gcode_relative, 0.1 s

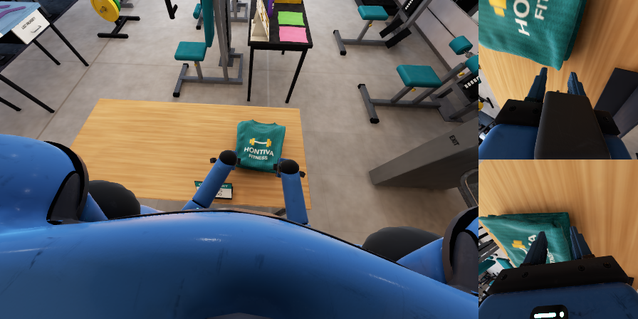R 460 -158 127, 39 0 -92, -92 2 -39, 45. L 465 98 127, 38 -1 -92, -92 2 -38, 42. Base. Camera 91 9 945, 43 6 -90, 15 -99 0

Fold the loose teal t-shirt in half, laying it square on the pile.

T1 G91 G1 X0.8 Y-4.4 Z8.5 A0.0 B1.5 C0.0 S45.0
T2 G91 G1 X1.4 Y4.0 Z8.6 A0.0 B1.5 C0.0 S45.1
